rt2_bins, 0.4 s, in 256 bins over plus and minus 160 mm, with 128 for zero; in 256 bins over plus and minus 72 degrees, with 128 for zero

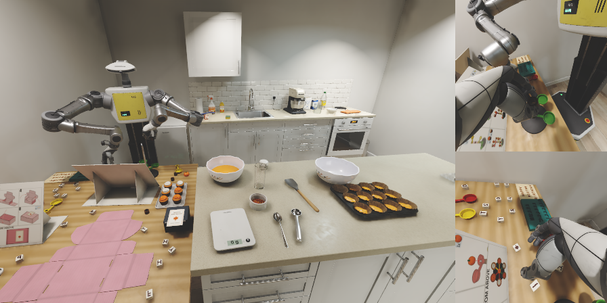R 460 -172 144, 35 -7 -93, -73 -64 -23, 61, tips 12 12 134, 25 89 136, 7 90 135, -11 43 71. L 421 141 306, -39 7 -92, 18 98 0, 18, tips 16 -32 134, 26 -66 135, 7 -67 135, -11 -46 60. Base. Camera 1845 252 779, -86 29 -41, 32 95 -1

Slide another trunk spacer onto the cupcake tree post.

0 145 80 160 118 137 89 105 128 128 128 128 128 128 128 128 128 128 128 128 131 71 129 128 127 122 247 128 128 128 128 128 128 128 128 128 128 128 128 128 128 128
